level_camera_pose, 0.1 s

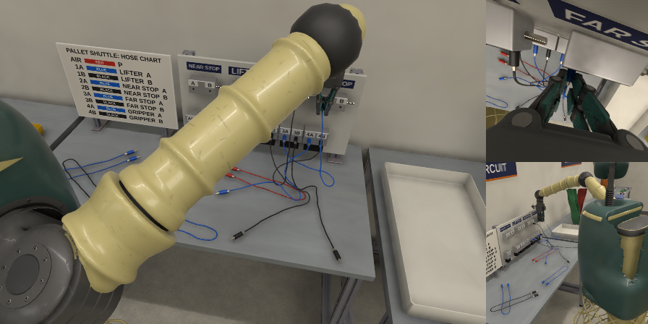R 281 601 988, 0 100 0, 98 0 -19, 13. Base. Camera 1665, 2 65 76, 100 -3 0
R570650497500600500598500481013 B500500500

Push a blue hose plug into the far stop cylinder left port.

R570650497500600500598500482000
